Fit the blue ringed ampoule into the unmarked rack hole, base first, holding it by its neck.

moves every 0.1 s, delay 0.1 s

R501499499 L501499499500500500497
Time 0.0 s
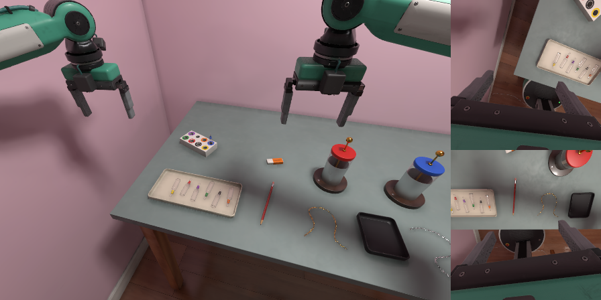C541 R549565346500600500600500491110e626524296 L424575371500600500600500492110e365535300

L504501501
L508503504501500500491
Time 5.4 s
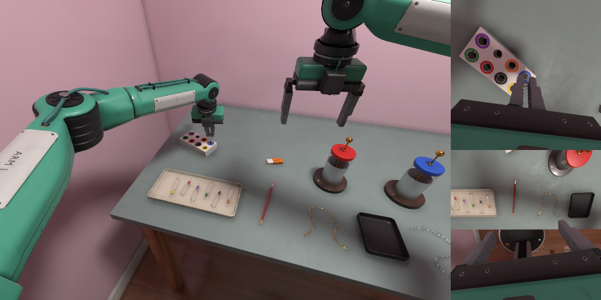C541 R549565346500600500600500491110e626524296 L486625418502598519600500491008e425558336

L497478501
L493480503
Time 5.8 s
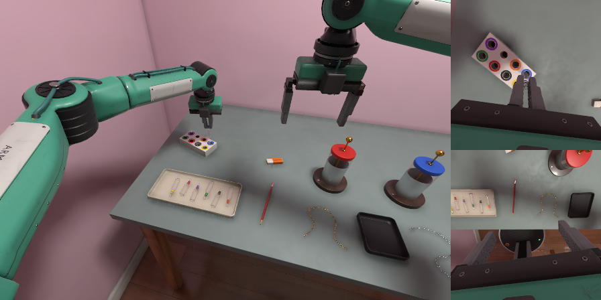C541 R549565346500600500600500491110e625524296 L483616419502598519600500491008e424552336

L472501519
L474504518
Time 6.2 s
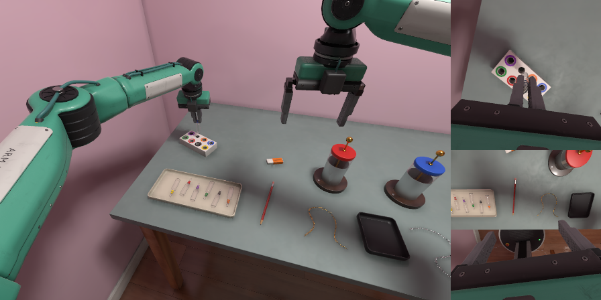C541 R549565346500600500600500491110e626524296 L472617428502598519600500491008e425555336

L497507500
hold
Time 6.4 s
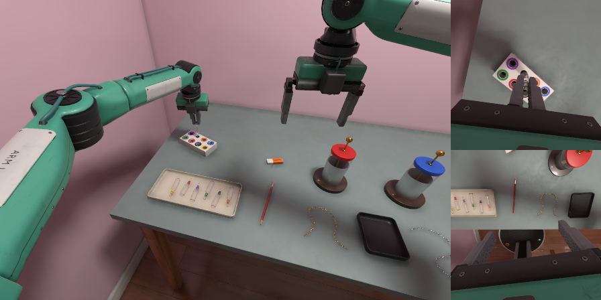C541 R549565346500600500600500491110e625524296 L471619428502598519600500491008e425557336

hold
hold
L500502499
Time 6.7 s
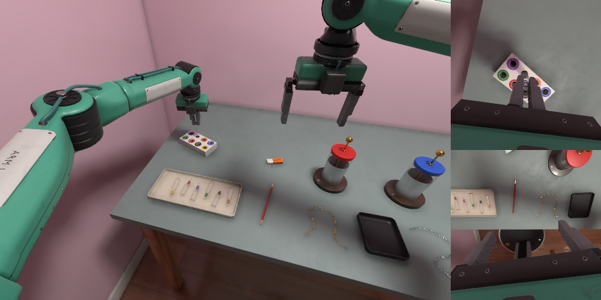C541 R549565346500600500600500491110e626524296 L471620428502598519600500491008e425557336

L500504498
L500505498
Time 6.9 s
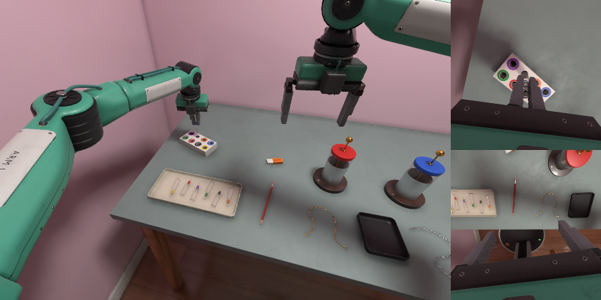C541 R549565346500600500600500491110e626524296 L471620429501598519600500491008e425557336

L499504499
Re499502502 L500504499e505502501
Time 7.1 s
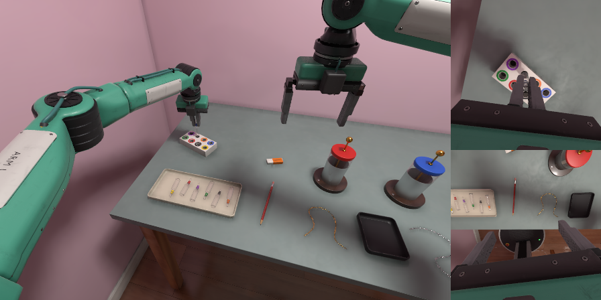C541 R549565346500600500600500491110e626524296 L471621428501598519600500491008e425558336

L500505498e506502501
L500506498
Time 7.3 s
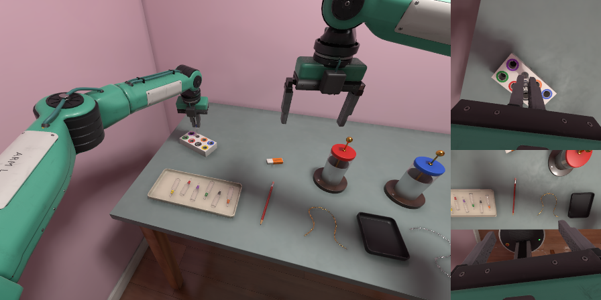C541 R549565346500600500600500491110e626524296 L471623428502598519600500491008e425558336

L499509498
L499509499
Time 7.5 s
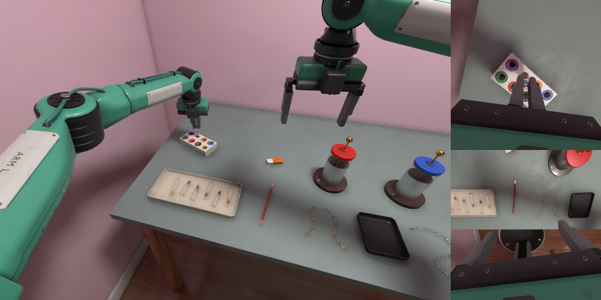C541 R549565346500600500600500491110e626524296 L471624428501598519600500491008e425559336

L500508499
L500506498
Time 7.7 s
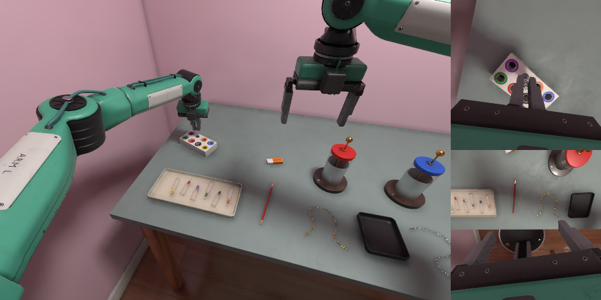C541 R549565346500600500600500491110e626524296 L471627428501598519600500491008e425560336

L499504498
hold
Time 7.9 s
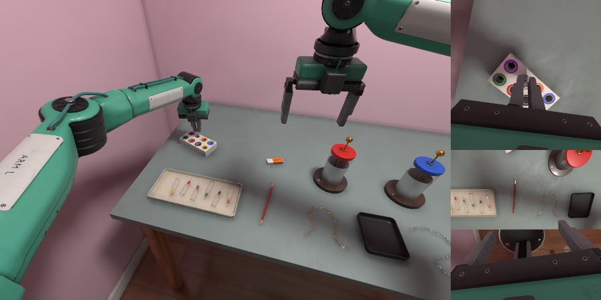C541 R549565346500600500600500491110e626524296 L471628428502598519600500491008e426561336

hold
L500500499500500500519
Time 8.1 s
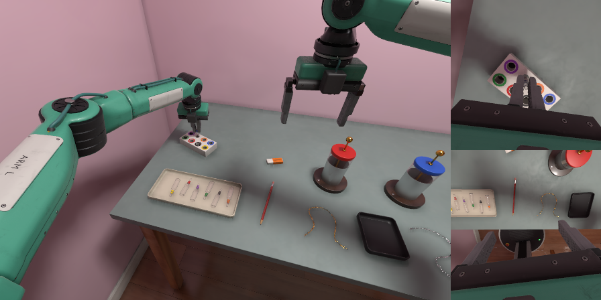C541 R549565346500600500600500491110e626524296 L471629428502598519600500491008e426561336

hold
hold
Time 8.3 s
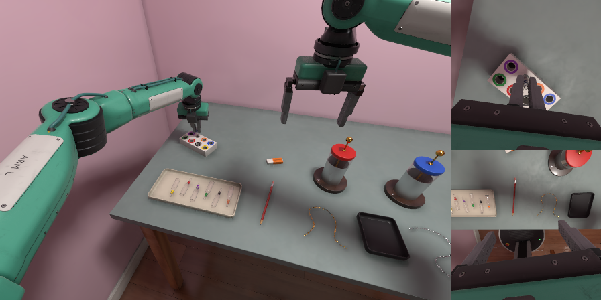C541 R549565346500600500600500491110e626524296 L471629429502598519600500491018e426561336

hold
L499494498501500500504
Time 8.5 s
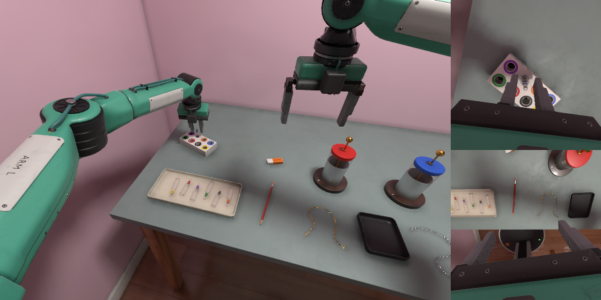C541 R549565346500600500600500491110e626524296 L471629428502598519600500491027e426561336

L499488498
L499479499500500500524
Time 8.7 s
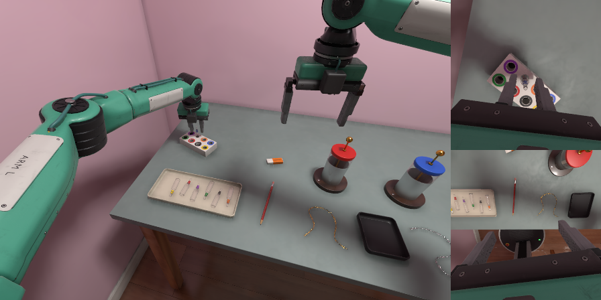C541 R549565346500600500600500491110e625524296 L471628428502598520600500491031e425561336

L500469499
L500462499500500500540
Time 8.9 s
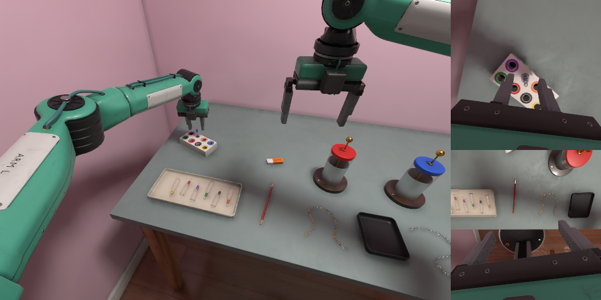C541 R549565346500600500600500491110e626524296 L471624428501598520600500491052e425559336

L500461499500500500539e505482499
L500467498500500500534e506484500
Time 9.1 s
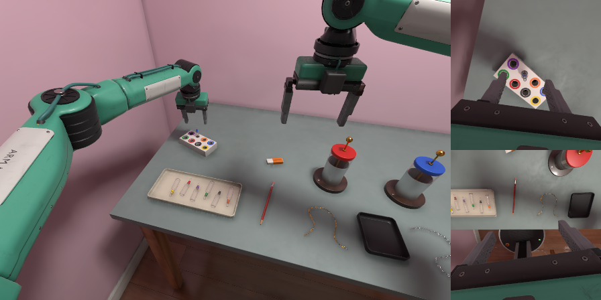C541 R549565346500600500600500491110e625524296 L471616428501598520600500491076e424555336

L500476498e507490501
L500486499e507495500
